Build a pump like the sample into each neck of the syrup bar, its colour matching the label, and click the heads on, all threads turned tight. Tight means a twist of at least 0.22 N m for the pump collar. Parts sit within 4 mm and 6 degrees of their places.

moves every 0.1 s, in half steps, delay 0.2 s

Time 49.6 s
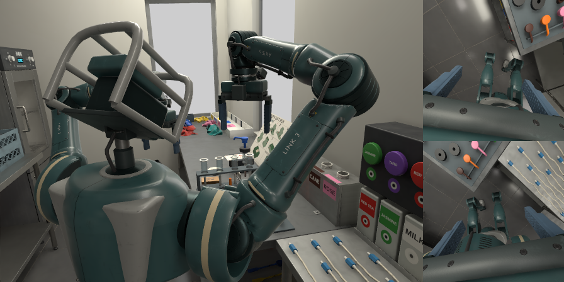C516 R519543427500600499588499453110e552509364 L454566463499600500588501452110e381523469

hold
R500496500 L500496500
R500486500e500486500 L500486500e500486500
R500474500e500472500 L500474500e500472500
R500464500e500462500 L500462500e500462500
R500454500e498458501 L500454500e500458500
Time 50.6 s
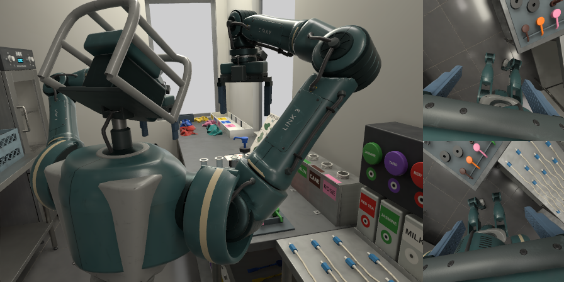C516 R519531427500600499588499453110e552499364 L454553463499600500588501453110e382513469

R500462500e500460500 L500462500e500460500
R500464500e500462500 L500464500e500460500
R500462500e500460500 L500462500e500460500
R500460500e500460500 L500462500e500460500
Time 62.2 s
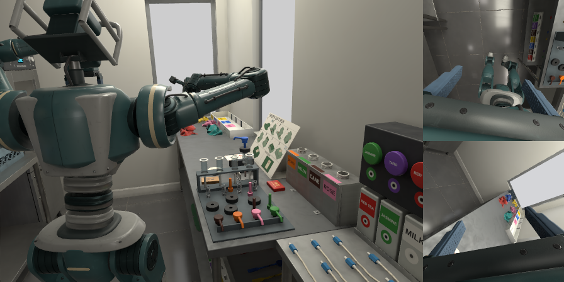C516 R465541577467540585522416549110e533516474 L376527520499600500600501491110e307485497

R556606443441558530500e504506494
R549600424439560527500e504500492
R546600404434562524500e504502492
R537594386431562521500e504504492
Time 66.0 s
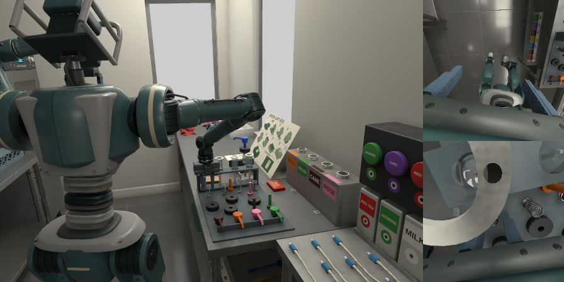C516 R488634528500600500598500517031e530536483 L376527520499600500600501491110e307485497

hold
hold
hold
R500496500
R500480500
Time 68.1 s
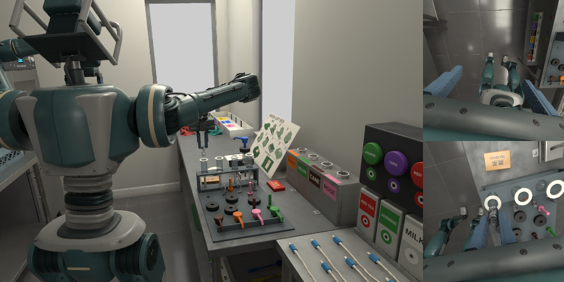C516 R485591546500600500598500517019e527520486 L376527520499600500600501491110e307484497

hold
hold
hold
R500514500
R502530499
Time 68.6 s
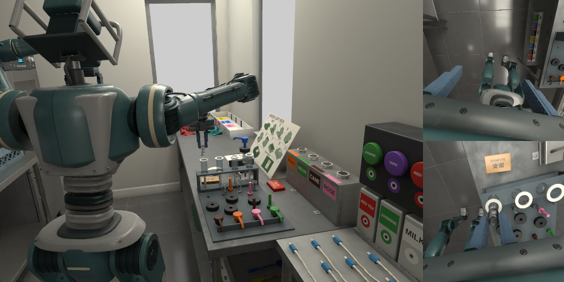C516 R485591547500600500598500518019e527520487 L376527520499600500600501491110e307484497

R502542499
R502548499
R500548500e496514508
R500542500e495506508
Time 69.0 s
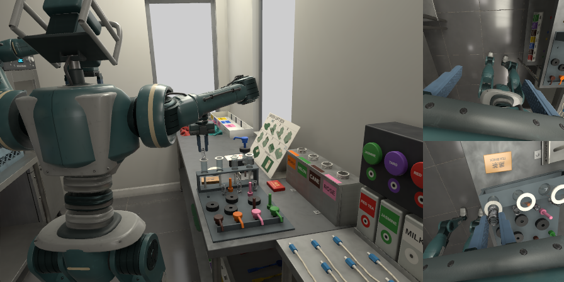C516 R486597547500600500598500517019e527523488 L376527520499600500600501491110e307484497

R501524502e499506503
Re499504503
hold
hold
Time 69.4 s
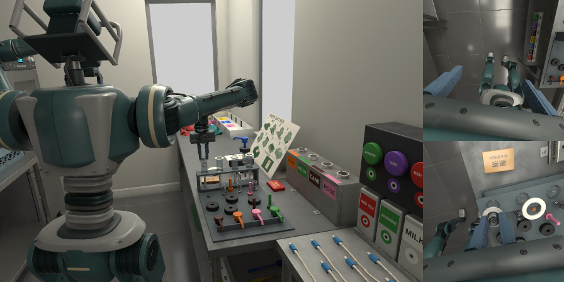C516 R486605547500600500598500518019e526525489 L376527520499600500600501491110e307485497

R500500500500500500510
hold
hold
hold
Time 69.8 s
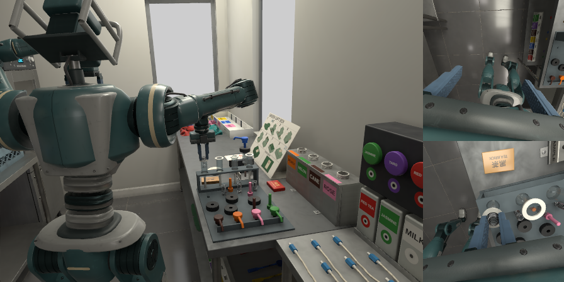C516 R486605547500600500598500517021e526525489 L376527520499600500600501491110e307484497

R499498498
R505486496
R515476494
R536478487
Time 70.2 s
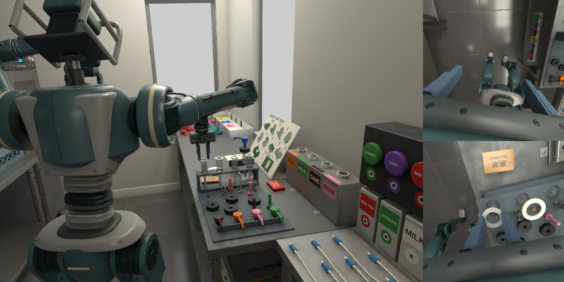C516 R486605547500600500598500518029e526525489 L376527520499600500600501491110e307484497

R556486477
R572496469
R579506466
R591524464
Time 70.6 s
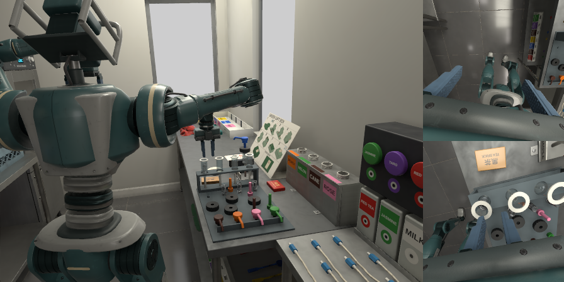C516 R493601544500600501598500517029e530524483 L376527520499600500600500491110e307484497

R602542458e526516437
R607550456
R606548457
R592546462
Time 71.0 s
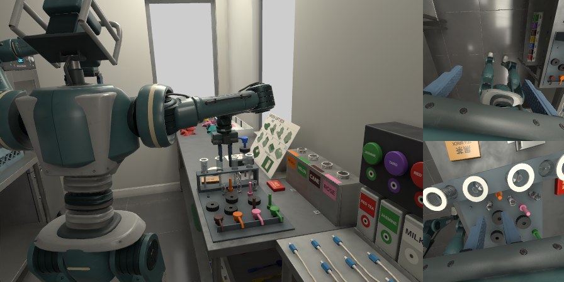C516 R513606536500600500598500517029e537528469 L376527520499600500600500491110e307485497

R572542471500500500500
R542540482
R519538493
R506524498
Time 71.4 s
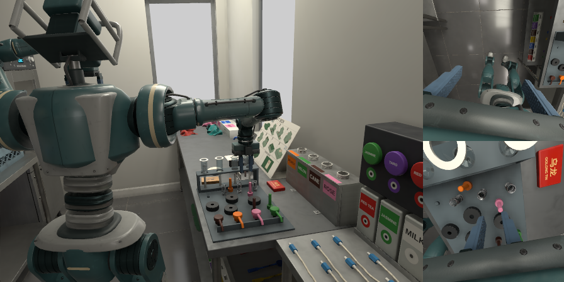C516 R533616528500600501598500518029e540532459 L376527520499600500600501491110e307485497

hold
hold
hold
R500514500500500500496
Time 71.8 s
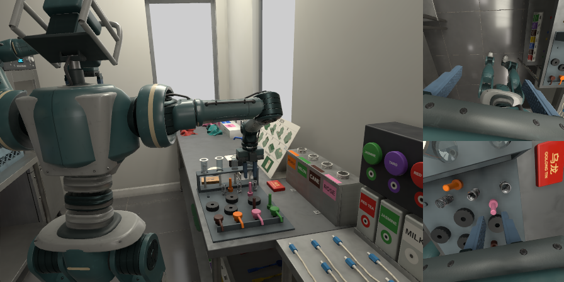C516 R535621527500600500598500518029e540533459 L376527520499600500600501491110e307485497

R501530502
R501536502
R498534501
R500530500
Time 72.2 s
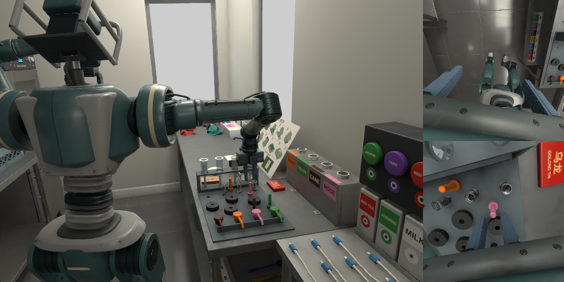C516 R536625527500600500598500518025e539534461 L376527520499600500600501491110e307485497

R500526500
R500516500
R500504500
hold
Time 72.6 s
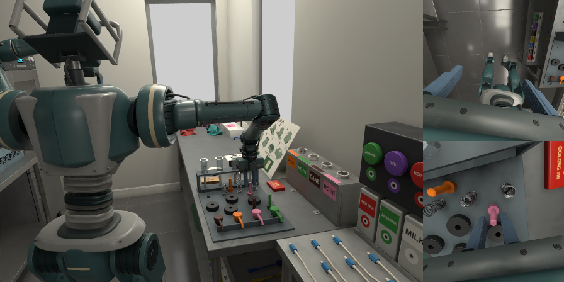C516 R535632527500600500598500518025e539536464 L376527520499600500600501491110e307484497

hold
R500500500500500500483
hold
hold
hold
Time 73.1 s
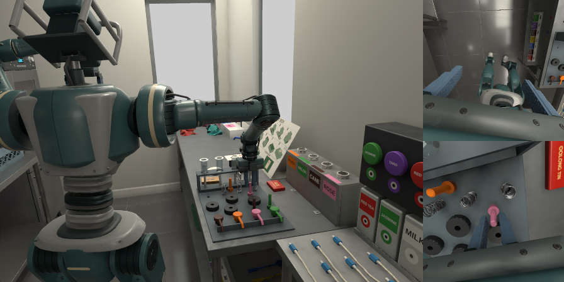C516 R535632527500600500598500518017e539536464 L376527520499600500600501491110e307485497

R500496500
R496478501
R491458503
R476436511
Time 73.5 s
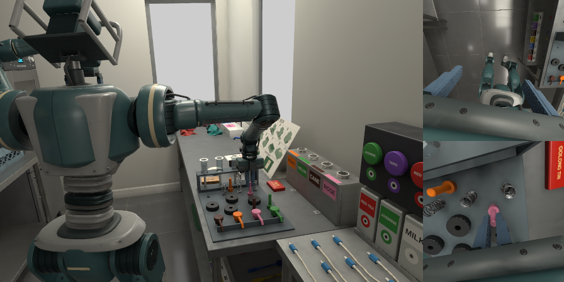C516 R535631527500600500598500518011e539536464 L376527520499600500600501491110e307485497

R459422517
R444412523
R433412527
R426414530
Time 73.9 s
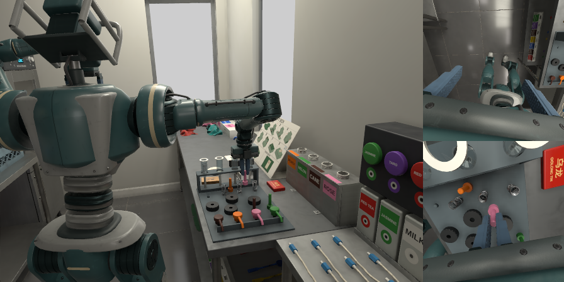C516 R529616530500600501598500518011e539533461 L376527520499600500600501491110e307485497

R424416530
R428424529e486472542
R434434529e484470542
R439454527e483476540
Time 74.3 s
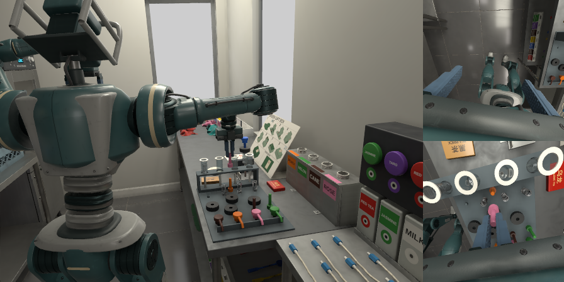C516 R513597536500600501598500518011e538529465 L376527520499600500600501491110e307484497

R441476524
R429492528
R420504532
R430510530
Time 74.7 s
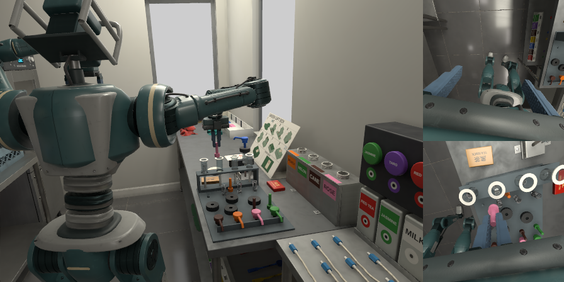C516 R499588542500600500598500518011e534523475 L376527520499600500600501491110e307484497

R452512520
R476506511
hold
R500500500
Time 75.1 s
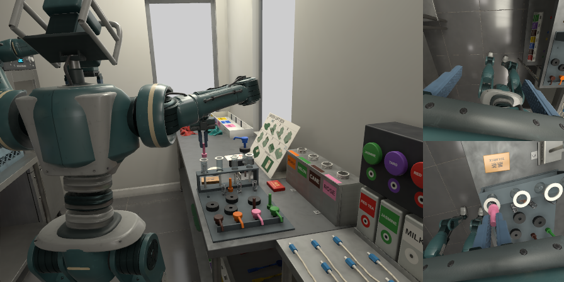C516 R486590547500600500598500518011e528523486 L376527520499600500600501491110e307484497

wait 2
R500504500
R500510500
R500512500e497496503
R500510500
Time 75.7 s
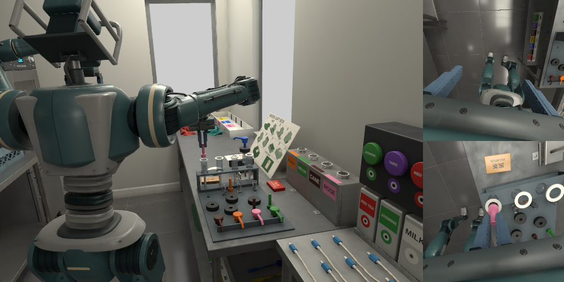C516 R486591547500600500598500518011e528523486 L376527520499600500600501491110e307484497

R500508500
R500510500
R500512500
R500512500
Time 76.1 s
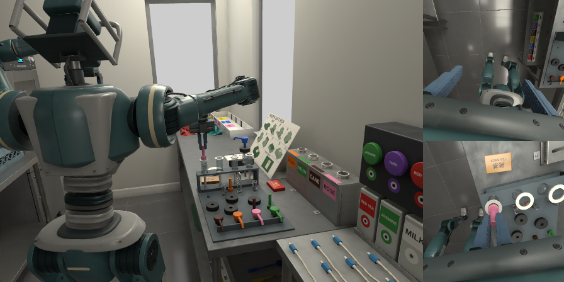C516 R485593547500600500598500518011e527523487 L376527520499600500600501491110e307485497

R500510500
R501510502
R501510502
R500510500
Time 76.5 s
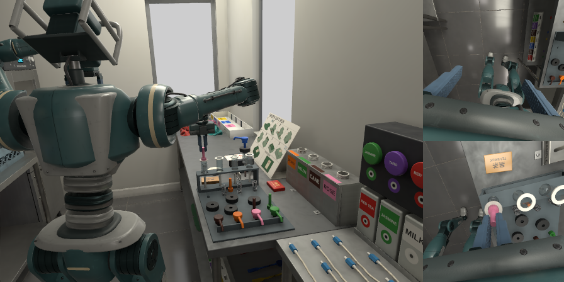C516 R485595547500600500598500518011e527524487 L376527520499600500600501491110e307485497

R502510499
R502510499
R500508500
hold
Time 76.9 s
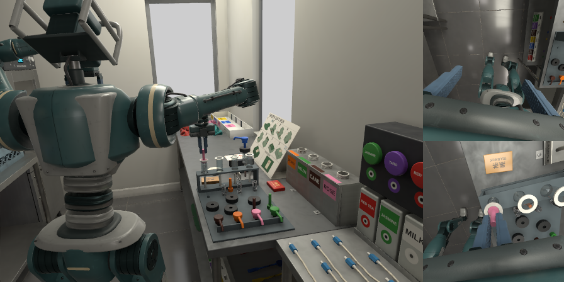C516 R486598547500600500598500518011e527525487 L376527520499600500600501491110e307485497

hold
hold
R500498500500500500540
R500498500500500500540
R500500500500500500540
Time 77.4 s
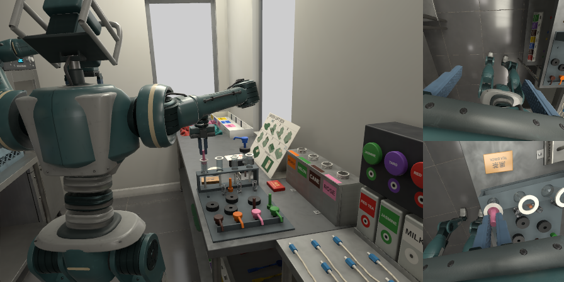C516 R486599547500600500598500518011e527525488 L376527520499600500600501491110e307485497

R500500500500500500535
hold
hold
hold
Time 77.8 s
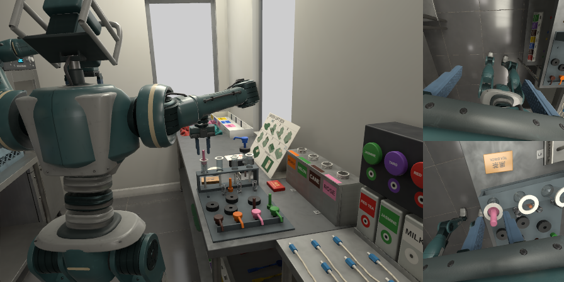C516 R486599547500600500598500518039e527525488 L376527520499600500600501491110e307485497

hold
R500510500
R500526500
R500538500
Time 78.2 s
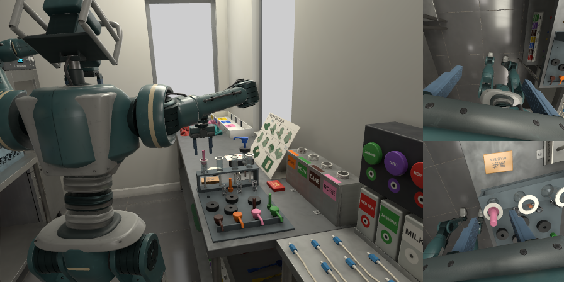C516 R486599547500600500598500518056e527525488 L376527520499600500600501491110e307485497

R502540499
R500530500
hold
hold
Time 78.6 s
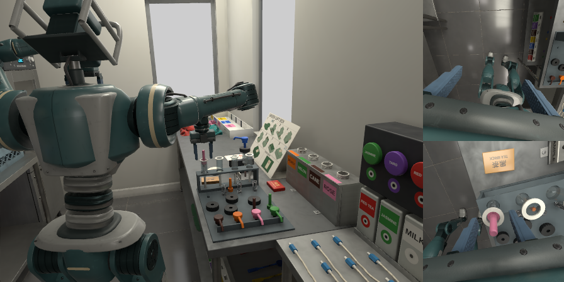C516 R486606547500600500598500518056e527528489 L376527520499600500600501491110e307485497

R500500500
hold
R500500500500500500481
hold
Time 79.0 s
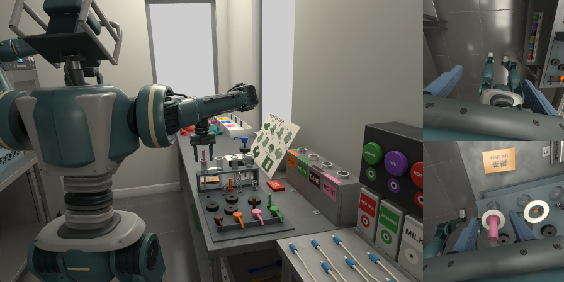C516 R486607547500600500598500518056e527529489 L376527520499600500600501491110e307485497

hold
hold
hold
hold
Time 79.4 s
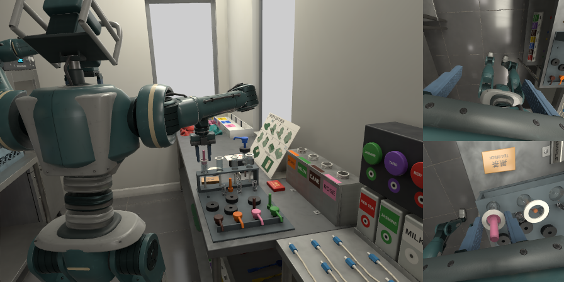C516 R486607547500600500598500518040e527529489 L376527520499600500600501491110e307485497

R500486500
R500464500
R499436498e505470490
R499408498e504462488
R502404499e502462489
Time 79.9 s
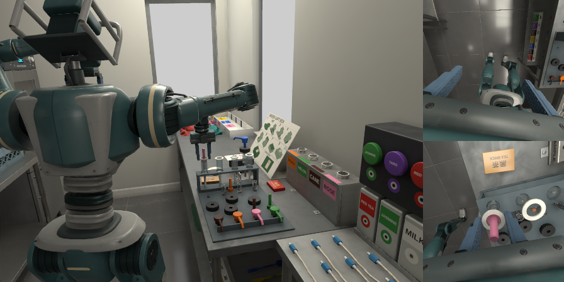C516 R486604547500600500598500518040e527528488 L376527520499600500600501491110e307485497

R501422497
R510446492
R526466484500502500500
R548476474500504500500
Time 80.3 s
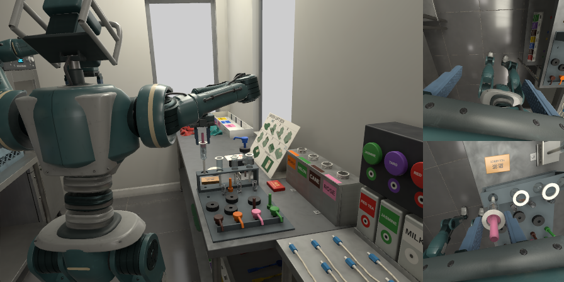C516 R486585547500600501598500518040e528520486 L376527520499600500600501491110e307485497

R572480458498506501500
R589480448500508500500
R600478442500508500500
R602478441500508500500
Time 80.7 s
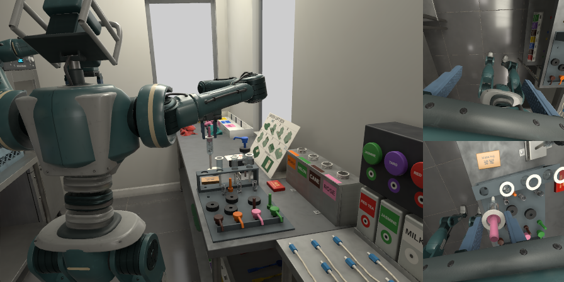C516 R496578541500600500599500515040e533520476 L376527520499600500600500491110e307485497

R604478440500510500500
R603480438497508499500
R605480438497508499500
R602480441500508500500
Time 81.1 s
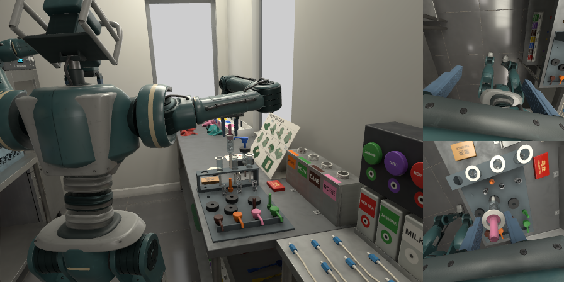C516 R518574528500600501600500508040e540526456 L376527520499600500600500491110e307485497

R602480441500510500500
R603478438499510498500
R605478438499508498500
R604478440500508500500
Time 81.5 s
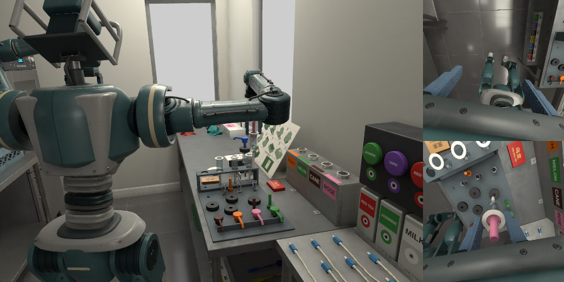C516 R541569515499600501600501502040e541531442 L376527520499600500600500491110e307485497

R602480441500508500500e496512484
R602480441499508498500e497508492
R604478440499510498500e500500500
R604478440499510498500e502492510
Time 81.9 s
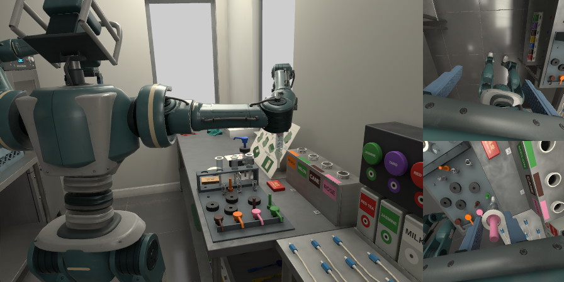C516 R564564501499600501600501495040e541534434 L376527520499600500600501491110e307485497

R603480443499508498500e501486521
R601478445499508498500
R598478447499508498500
R585482454499506498500
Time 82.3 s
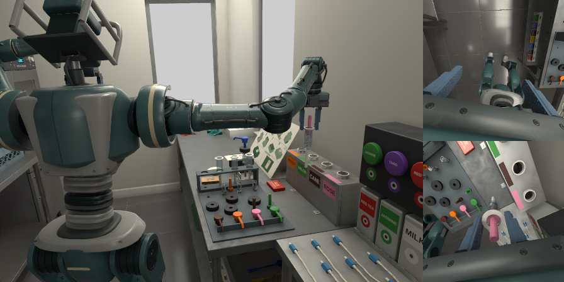C516 R587560488499600501599501488040e541533436 L376527520499600500600501491110e307485497

R562486466499504498500
R539490479499504496500
R519494493
R507496502
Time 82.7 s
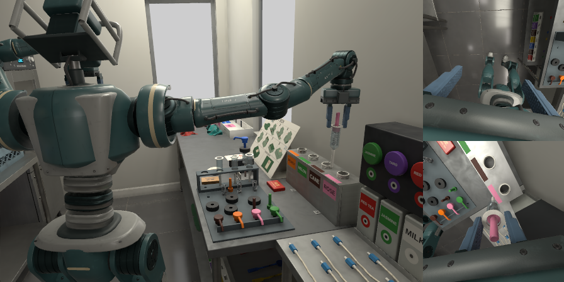C516 R605556477498600501599502484040e541525447 L376527520499600500600501491110e307485497

hold
hold
hold
hold
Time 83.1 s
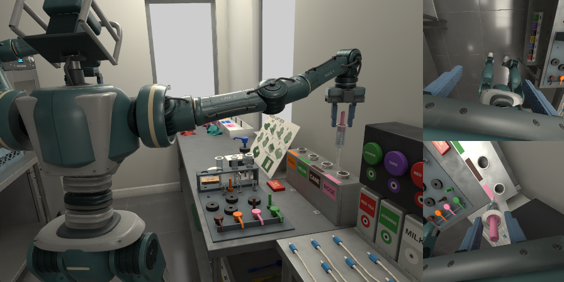C516 R607556476500600500598500483040e541523449 L376527520499600500600501491110e307485497

B502496500
B507489500
B510484501
B509485501
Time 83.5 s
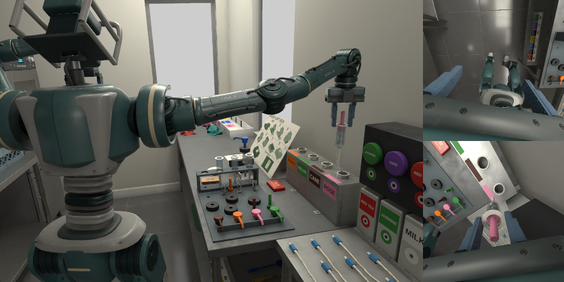C516 R607555477500600500598500483040e541523450 L377527520500600500600500491110e307485497

hold
hold
hold
hold
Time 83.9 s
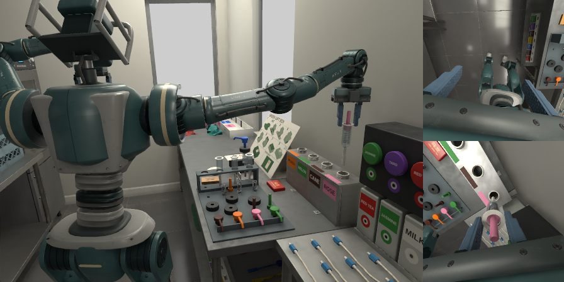C516 R614556480500600500598500483040e547523453 L384527523499600500600501491110e313485500

hold
hold
hold
hold
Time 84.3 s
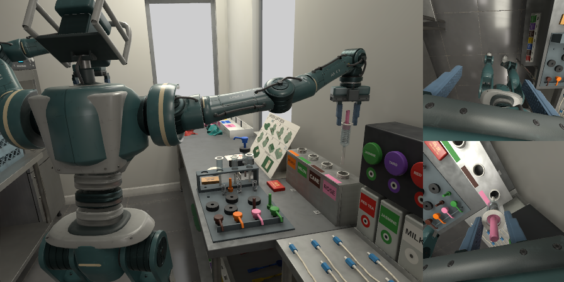C516 R613556480500600500599500483040e547523453 L382527523499600500600501491110e313485500

hold
hold
R504514499
R506532498
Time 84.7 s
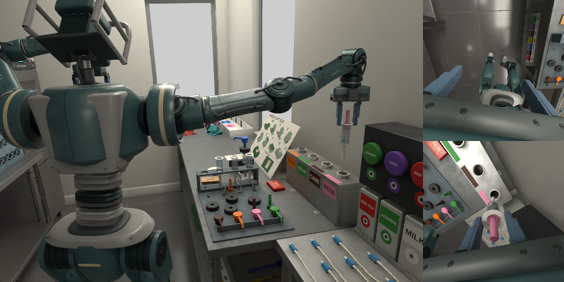C516 R613556480500600500599500483040e547523453 L382527523499600500600501491110e313485500

R506546498
R506554500
R504562500
R500568500
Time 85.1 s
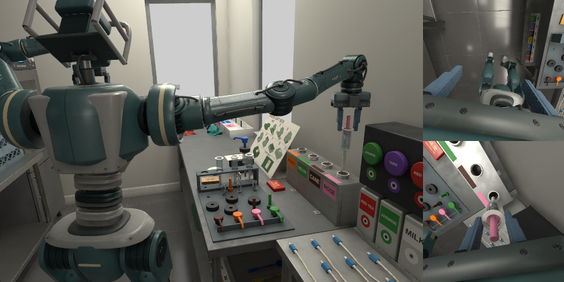C516 R614562480500600500599500483040e547526451 L382527523499600500600501491110e313485500

R500558500
R500540500
R500522500
hold
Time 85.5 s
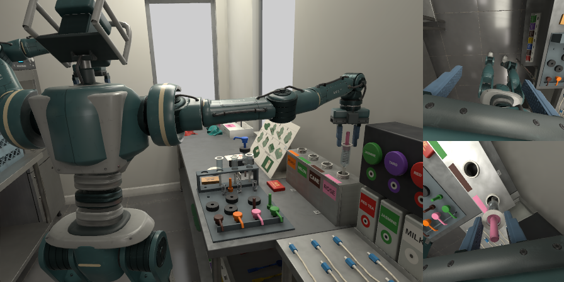C516 R615576480500600500599500483040e548530447 L382527523499600500600501491110e313485500

hold
hold
R498514501
R496528501
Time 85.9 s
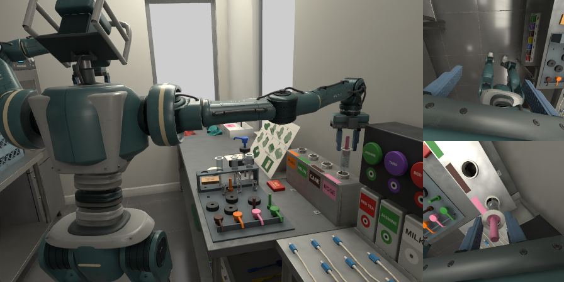C516 R615579479500600500599500483040e548531446 L382527523499600500600501491110e313485500

R498544501
R500552500
R500558500
R500556500
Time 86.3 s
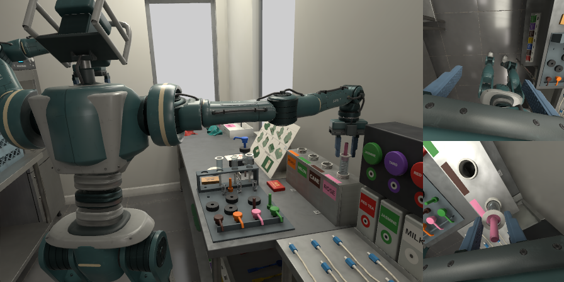C516 R614586480500600500599500483040e548532445 L382527523499600500600501491110e313485500

R500550500
R500544500
R500524500
hold
